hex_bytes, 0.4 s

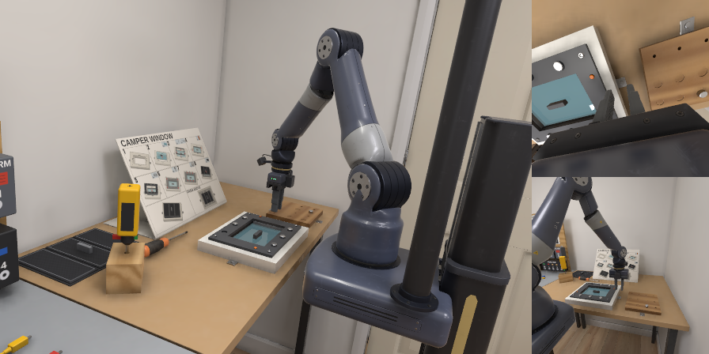R 82 411 1209, 0 100 -1, 39 1 92, 26. Base. Camera 481, 3 25 97, 99 -11 0

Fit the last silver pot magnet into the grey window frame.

620C277FD800800800C37800800800
